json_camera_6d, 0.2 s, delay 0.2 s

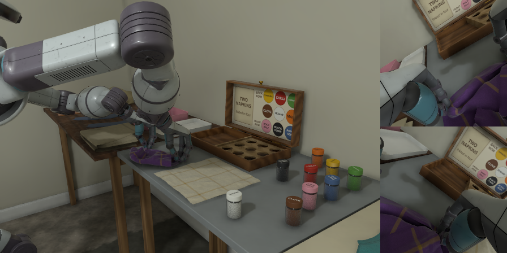R -46 121 1293, 4 96 29, 77 -21 60, 0, tips 22 52 151, 31 68 154, 6 66 153. L -193 85 1438, 4 96 29, -76 22 -61, 0, tips 21 -58 149, 31 -67 153, 6 -65 152. Base. Camera 497, -4 -96 -28
{"right": {"position": [-0.046, 0.121, 1.293], "rotation": [-0.633, -0.198, 0.749, 0.773, -0.215, 0.597], "gripper": 0.000, "thumb": [0.022, 0.052, 0.151], "index": [0.031, 0.068, 0.154], "middle": [0.006, 0.066, 0.153]}, "left": {"position": [-0.193, 0.085, 1.438], "rotation": [0.644, 0.192, -0.740, -0.763, 0.219, -0.608], "gripper": 0.000, "thumb": [0.021, -0.058, 0.149], "index": [0.031, -0.067, 0.153], "middle": [0.006, -0.065, 0.152]}, "base": [0.000, 0.000, 0.000]}

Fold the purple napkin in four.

{"right": {"position": [-0.046, 0.119, 1.292], "rotation": [-0.633, -0.196, 0.749, 0.773, -0.209, 0.599], "gripper": 0.000, "thumb": [0.025, 0.076, 0.141], "index": [0.029, 0.050, 0.146], "middle": [0.007, 0.059, 0.150]}, "left": {"position": [-0.192, 0.082, 1.438], "rotation": [0.644, 0.195, -0.740, -0.764, 0.213, -0.609], "gripper": 0.000, "thumb": [0.025, -0.075, 0.142], "index": [0.029, -0.052, 0.146], "middle": [0.007, -0.061, 0.150]}, "base": [0.000, 0.000, 0.000]}
